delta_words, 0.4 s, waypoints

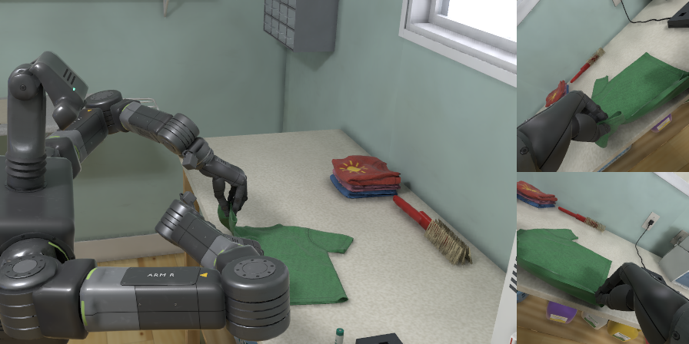R 2 718 1088, 14 96 25, 98 -17 14, 0, tips 14 42 126, 22 48 125, 2 50 127, -12 47 122, -28 49 109. L -40 672 1298, 7 100 1, -99 7 -14, 0, tips 14 -40 125, 22 -51 126, 4 -50 126, -12 -47 122, -28 -48 110. Base. Camera 1638, 1 40 92, 100 -3 0

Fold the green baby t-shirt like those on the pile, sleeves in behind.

R right 11 up 1 tipleft 7 open 1t503522491i498490496m502492495r500500500l500500500 L right 23 up 3 away 1 tipnear 1 tipleft 5 open 1t502480492i498511495m501506497r500500500l500500500 B500500500
